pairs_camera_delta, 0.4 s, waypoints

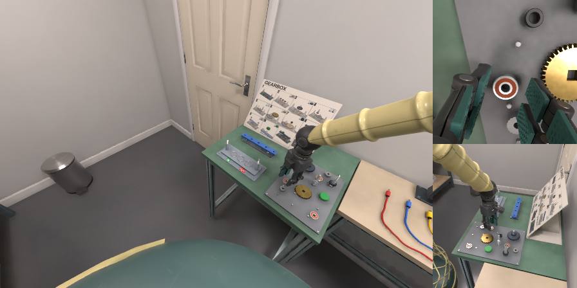R 317 145 718, 0 72 70, 34 66 -67, 40. Camera 639, 0 -73 -69

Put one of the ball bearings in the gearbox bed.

position x=+1 y=-2 z=-3 rotation rx=+0.0 ry=-8.1 rz=-7.7
